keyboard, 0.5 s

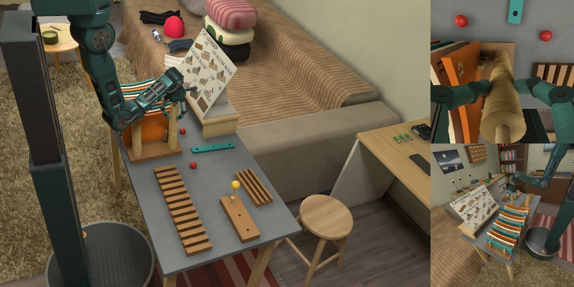R -68 1029 1333, -1 100 -1, -10 -1 -99, 32, tips 0 -25 151, 22 13 151, -20 12 151. Base. Camera 2014, 8 66 75, 99 -11 0

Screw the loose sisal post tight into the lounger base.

> a1 f1 q10 z6 thumb 0 -19 7 index 22 14 11 middle -22 13 12
